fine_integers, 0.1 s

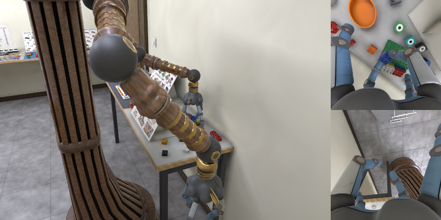R 257 -690 118, 0 0 -100, -59 81 0, 41, tips 0 -31 179, 146 0 157, 0 30 179, -145 0 159. L 599 20 90, 0 -5 -100, -100 -5 0, 24, tips 0 22 178, 116 0 177, 0 -21 178, -115 0 177. Base. Camera -112 -1227 864, 34 82 -45, 92 -38 0
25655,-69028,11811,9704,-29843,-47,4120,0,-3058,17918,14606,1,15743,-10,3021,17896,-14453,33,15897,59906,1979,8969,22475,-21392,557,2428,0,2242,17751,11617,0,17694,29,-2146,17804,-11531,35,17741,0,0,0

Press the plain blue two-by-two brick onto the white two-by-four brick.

25651,-69042,11806,9703,-29842,-50,4157,0,-3139,17922,14633,1,15714,43,3050,17888,-14614,32,15764,63422,4822,9284,24640,-18969,721,965,0,-662,15746,11643,0,17665,39,2042,14629,-11519,33,17749,0,2,-1
